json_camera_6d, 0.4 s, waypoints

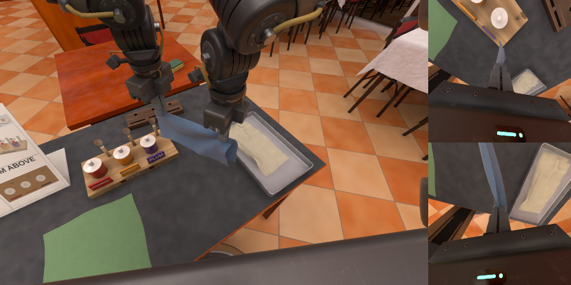R 24 -17 444, 0 61 80, 46 -71 54, 2. L -150 -90 501, 0 61 79, 46 -71 54, 2. Base. Head -7 53. Camera 586, 0 -61 -80
{"right": {"position": [0.024, -0.017, 0.444], "rotation": [-0.888, -0.366, 0.277, 0.459, -0.707, 0.538], "gripper": 0.002}, "left": {"position": [-0.150, -0.090, 0.501], "rotation": [-0.888, -0.363, 0.281, 0.459, -0.706, 0.539], "gripper": 0.002}, "base": [0.000, 0.000, 0.000], "head": [-0.121, 0.919]}

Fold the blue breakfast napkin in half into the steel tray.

{"right": {"position": [0.024, -0.017, 0.444], "rotation": [-0.888, -0.366, 0.277, 0.459, -0.707, 0.538], "gripper": 0.003}, "left": {"position": [-0.149, -0.090, 0.500], "rotation": [-0.888, -0.365, 0.280, 0.460, -0.706, 0.539], "gripper": 0.003}, "base": [0.000, 0.000, -0.229], "head": [-0.122, 0.919]}
